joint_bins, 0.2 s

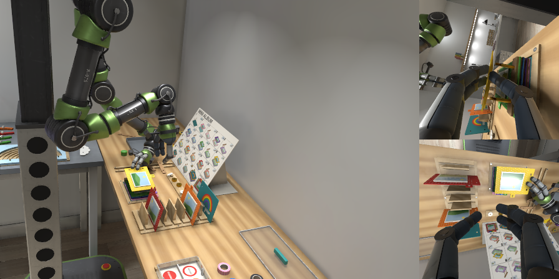R joints -16 -24 134 -28 -109 -91, 302 -174 1036, 1 25 -97, -15 96 24, 25, tips 0 -22 146, 12 20 147, -12 20 147. L joints 0 3 51 36 -92 -134, 255 42 871, -58 -81 1, -9 6 -99, 0, tips 0 7 145, 12 -7 147, -12 -8 146. Torso joints 803. Base. Camera -90 -1306 1629, 42 82 -39, 91 -40 12

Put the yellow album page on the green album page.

128 128 128 128 128 128 51 128 128 128 128 128 128 128 128 128 127 129 126 124 132 131 0 128 128 128 128 128 128 128 128 128 128 128 128 128
